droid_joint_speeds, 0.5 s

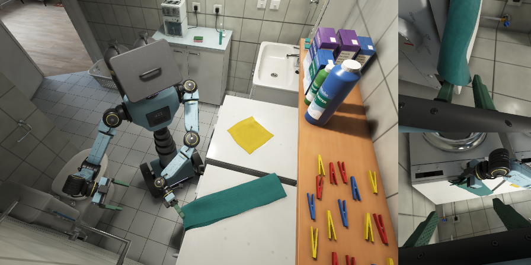R joints 33 45 11 107 91 -98 -28, 455 -321 1065, 44 70 -57, -85 53 1, 100. L joints 64 -17 -95 49 -13 -78 7, 612 -111 879, 97 17 -19, 20 -5 98, 30. Torso joints 235. Camera 901 -129 1975, -53 26 -81, 47 88 -3

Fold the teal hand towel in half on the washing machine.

[0.00, 0.00, 0.00, 0.00, 0.00, 0.00, 0.00, 0.09, -0.01, -0.05, 0.00, -0.07, 0.00, 0.02, 0.01, 0.72, 0.000]
